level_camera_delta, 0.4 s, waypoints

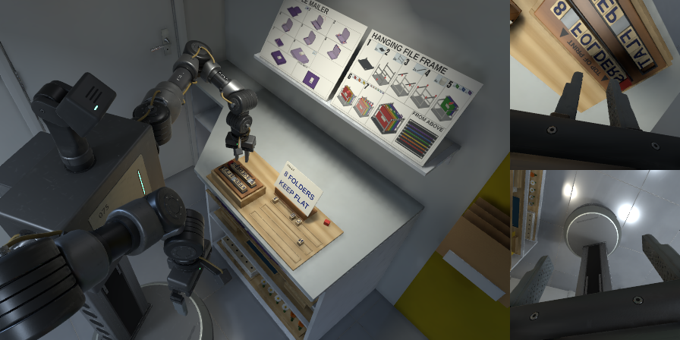R -111 789 372, 0 100 0, -33 0 -94, 110. L -20 1071 1057, 5 100 7, -97 3 25, 31. Camera 1223, 2 73 68, 100 -3 0

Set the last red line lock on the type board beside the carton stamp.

R500500500 L560486452487587504500
